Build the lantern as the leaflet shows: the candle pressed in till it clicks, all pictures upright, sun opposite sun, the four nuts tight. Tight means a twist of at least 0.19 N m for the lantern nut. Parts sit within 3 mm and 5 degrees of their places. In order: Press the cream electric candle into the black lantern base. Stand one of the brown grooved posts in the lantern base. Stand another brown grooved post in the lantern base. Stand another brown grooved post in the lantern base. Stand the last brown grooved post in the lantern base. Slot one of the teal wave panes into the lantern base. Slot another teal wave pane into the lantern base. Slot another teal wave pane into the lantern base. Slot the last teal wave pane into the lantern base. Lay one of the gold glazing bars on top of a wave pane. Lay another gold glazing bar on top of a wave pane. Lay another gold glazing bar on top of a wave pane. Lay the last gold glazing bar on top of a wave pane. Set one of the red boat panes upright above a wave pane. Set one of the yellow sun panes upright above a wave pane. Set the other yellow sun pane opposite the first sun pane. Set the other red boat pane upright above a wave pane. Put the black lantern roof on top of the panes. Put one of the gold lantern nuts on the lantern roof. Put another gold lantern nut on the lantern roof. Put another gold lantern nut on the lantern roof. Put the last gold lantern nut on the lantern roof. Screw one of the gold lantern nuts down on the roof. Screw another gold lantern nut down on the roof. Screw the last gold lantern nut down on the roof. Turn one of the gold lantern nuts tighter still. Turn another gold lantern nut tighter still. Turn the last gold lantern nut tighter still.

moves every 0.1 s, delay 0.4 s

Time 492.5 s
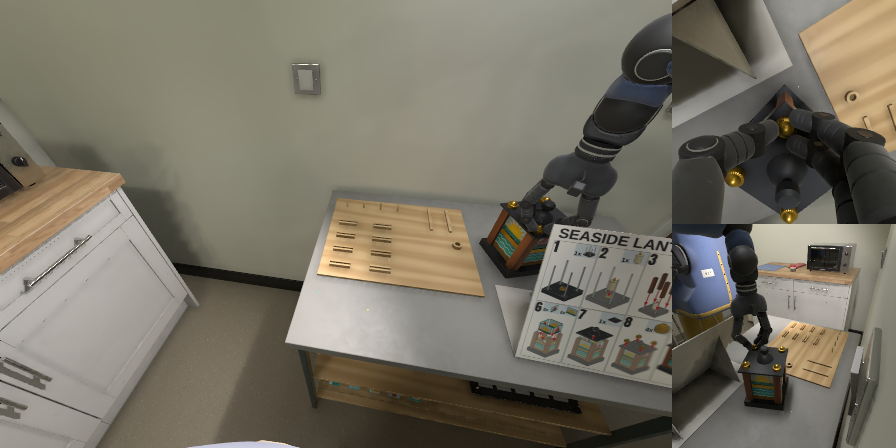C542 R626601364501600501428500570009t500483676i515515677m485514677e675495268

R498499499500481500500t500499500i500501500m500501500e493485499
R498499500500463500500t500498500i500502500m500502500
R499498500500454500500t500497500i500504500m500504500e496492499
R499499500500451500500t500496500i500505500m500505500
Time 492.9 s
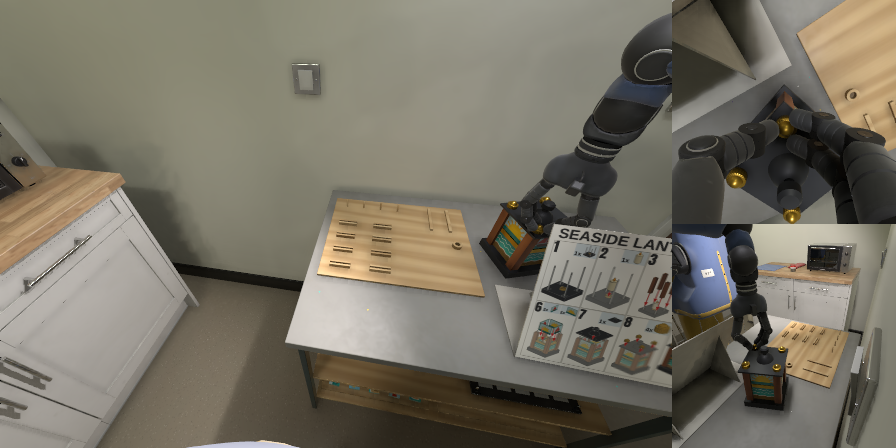C542 R626601364501600501428500569009t500483676i515515677m485514677e674493268

R499499500500451500500t500495500i500505500m500507500e496493500
R499499500500453500500e499499501
R499498500500454500500t500498500i500503500
R499499499500453500500
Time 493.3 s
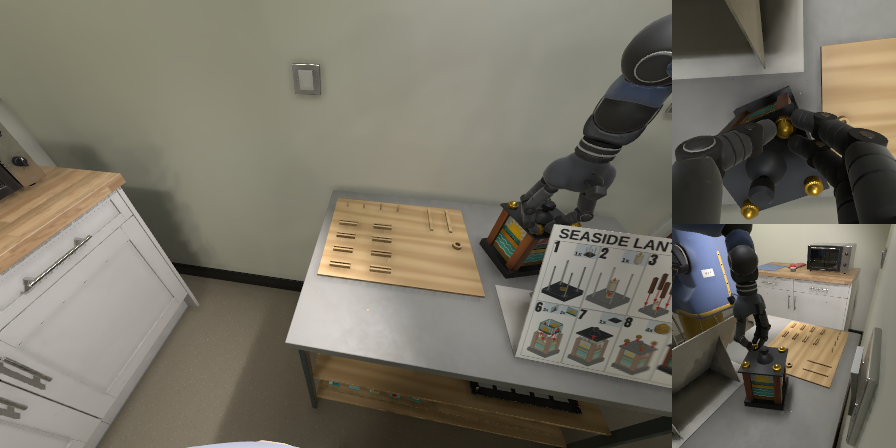C542 R626601364500600501401500516016t500479676i515518677m485517677e672488268

R498498500500452500500
R498498500500451500500e495493501
R498498500500450500500
R498498500501450500500m500500501e495491500
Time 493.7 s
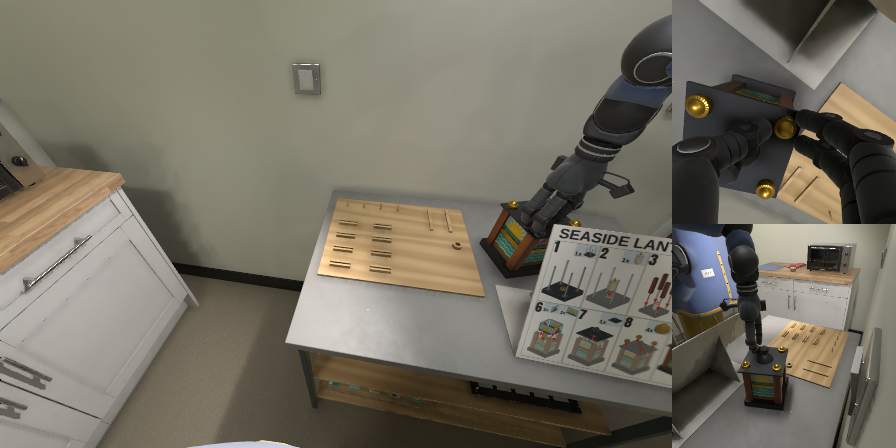C542 R626601364500600501414500449024t500476676i515522678m485522677e671486268

R498499500501451500500
R498499499500451500500
R498499499500451499500e493491502
R498498499500451500500
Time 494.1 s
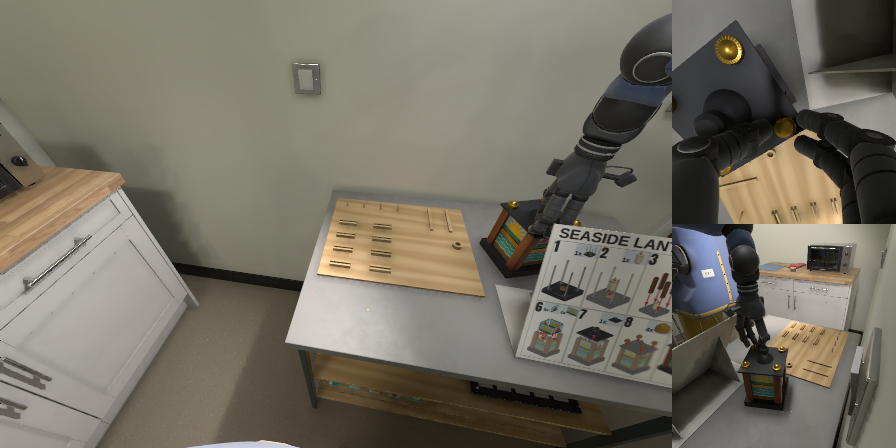C542 R626601364500600501469500405024t500476676i515523678m485523678e668482268

R497498499500450500500e493490500
R498498499500449500500
R498498499501449500500e492490500
R499498499501449500500
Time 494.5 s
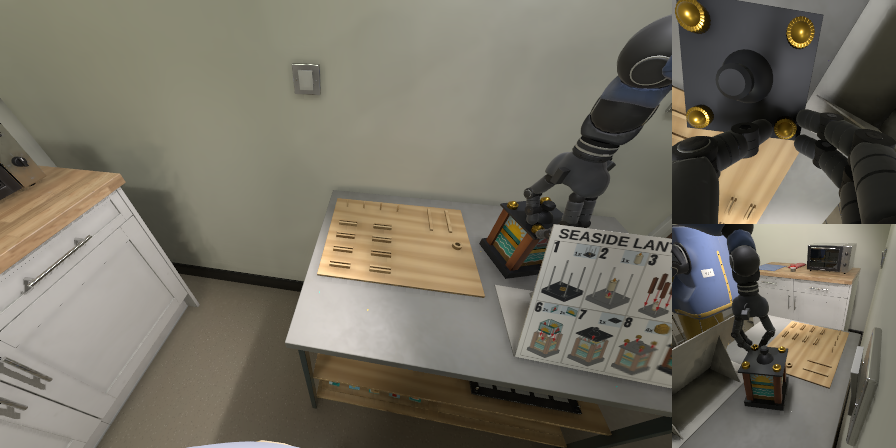C542 R625601364500600500539500408024t500476676i515523678m485523678e665478268

R498499498500448500500
R499499498500448500500e492490502
R498500499500452500500
R499500499500470500500
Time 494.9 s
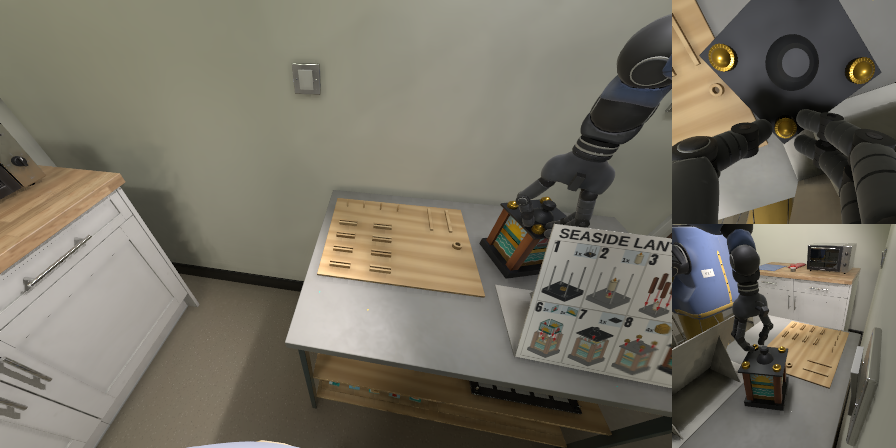C542 R625601364500600501591500458024t500476676i515523678m485523678e662473268

R499499499500488500500
hold
hold
Rt500503501i500497501m500495500
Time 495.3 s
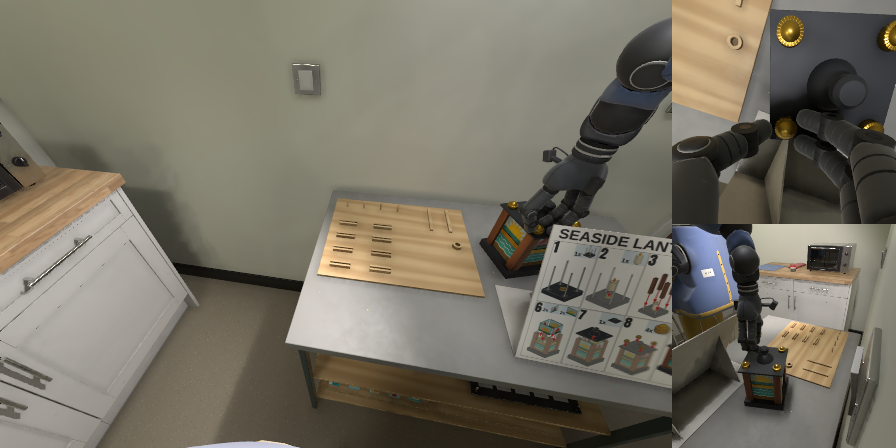C542 R625602364500600500598499520024t500476676i515523678m485523678e659469269

Rt500504501i500496501m500494500
Rt500505500i500496500m500494500
Rt500506500i500494500m500494500
Rt500503500i500494500m500494500
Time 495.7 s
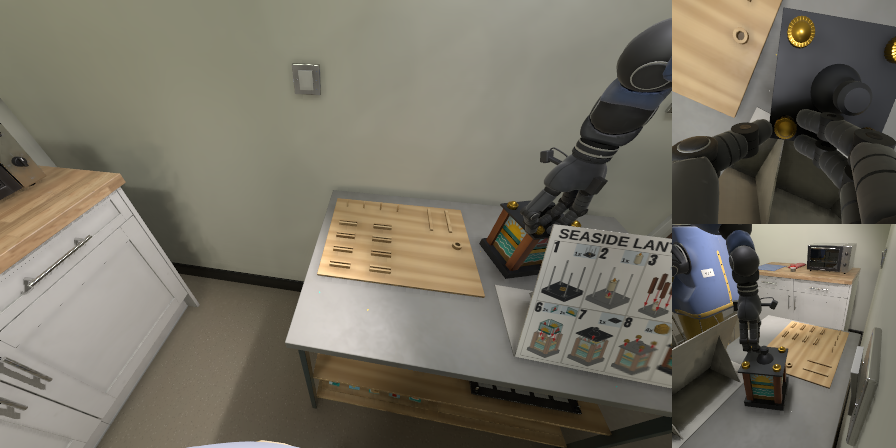C542 R625602364500600500598500522023t500476677i515522678m485522678e659469268

Rt500501500i500495500m500499500
Rt500504498i500498499m500497498
Rt500508497i500496498m500495498
Rt500511496i500494497m500492497
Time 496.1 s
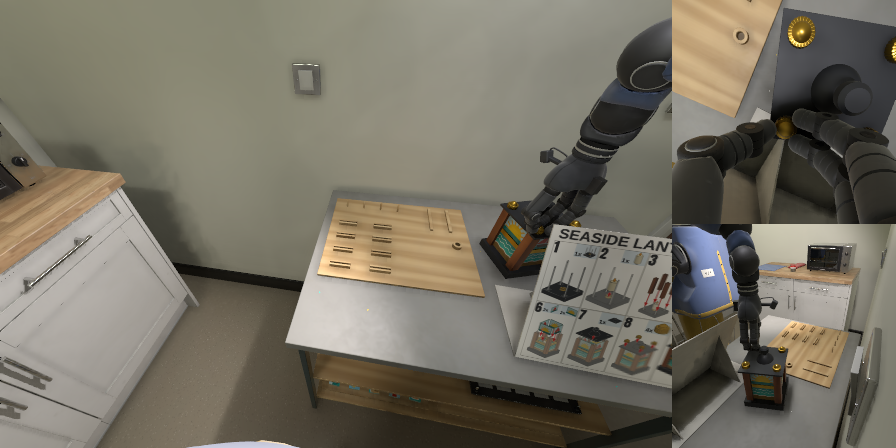C542 R625601364500600500598500522013t500480678i515516679m485515679e659469268

Rt500509497i500495498m500494498
R498499499500504500500
R499499500500521500500e510514501
R499499500500540500500i500495498
R499500500500549500500t500509497i500494498m500494498
R499499500500552500500t500510496m500493497e509514502
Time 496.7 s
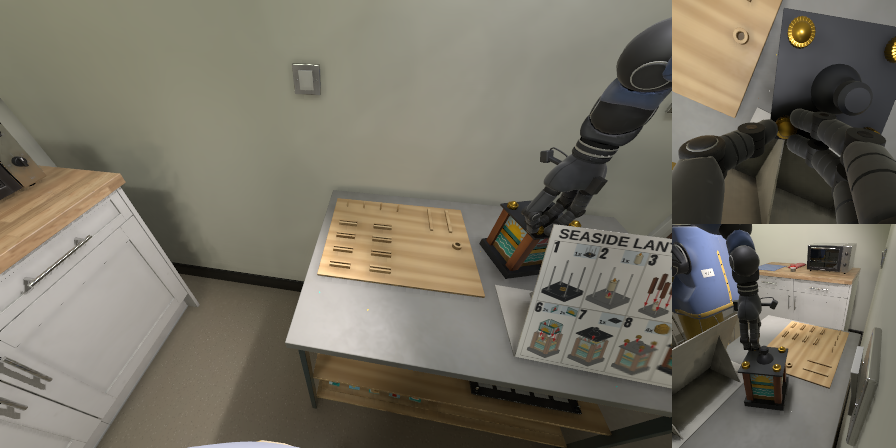C542 R625601364500600500599500517011t500482677i515516678m485514678e659469268

R499499500500552499500i500493498m500492497
R500500500500552499500
R500499500500551500500t500510496e509514501
R500500499500551500500
